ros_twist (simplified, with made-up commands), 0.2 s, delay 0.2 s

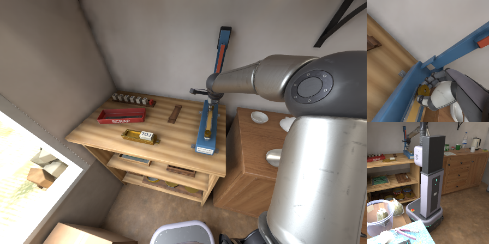R 590 -206 896, -1 1 -100, 86 -51 -2, 20, tips 12 23 104, 21 55 105, 5 57 105, -8 35 48. Base. Head -7 46. Camera 131 -10 1283, 69 -8 -72, -12 -99 0

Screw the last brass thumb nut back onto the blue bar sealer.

twist: {linear: {x: 0.000, y: 0.003, z: -0.005}, angular: {x: 0.00, y: 0.00, z: -1.78}}
gripper: {position: 0.006}
thumb: {thumb_x: -0.006, thumb_y: -0.030, thumb_z: 0.011}
index: {index_x: 0.004, index_y: 0.013, index_z: 0.006}
middle: {middle_x: 0.003, middle_y: 0.015, middle_z: 0.005}
ring: {ring_x: 0.000, ring_y: 0.000, ring_z: 0.000}
cmd_vel: {linear: {x: 0.000, y: 0.000}, angular: {z: 0.00}}
head: {pan: 0.00, tilt: 0.00}
